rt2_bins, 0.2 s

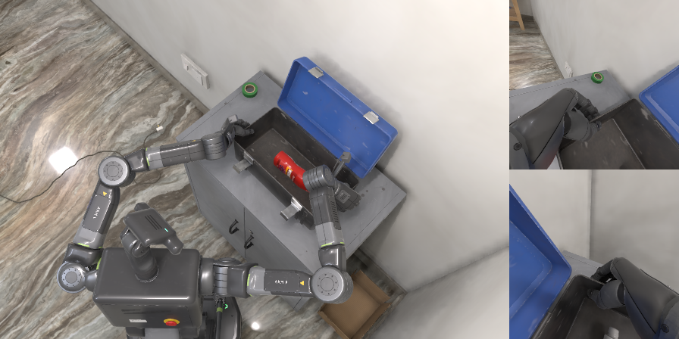R 358 -623 107, 45 -22 -86, -65 -75 -15, 0, tips 16 44 123, 22 58 125, 4 58 125, -12 57 121, -27 54 109. L 579 -289 122, 21 -76 -62, -86 -44 25, 0, tips 15 -40 123, 21 -55 125, 5 -55 125, -13 -52 121, -28 -52 110. Camera -178 -299 1465, 41 -1 -91, 1 -100 1

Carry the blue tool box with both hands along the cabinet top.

0 148 143 128 128 128 128 254 128 128 128 128 128 128 128 128 128 128 128 128 128 128 128 148 144 128 129 128 130 255 128 128 128 128 128 128 128 128 128 128 128 128 128 128 128
